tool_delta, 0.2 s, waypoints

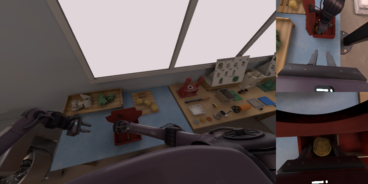R -143 830 282, -6 95 30, 98 -1 20, 71. L -331 638 210, 49 87 10, 19 0 -98, 28. Base. Head -16 50. Camera 863, 0 77 64, 100 0 0

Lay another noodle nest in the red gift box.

R507499481 L500500500 B500500500
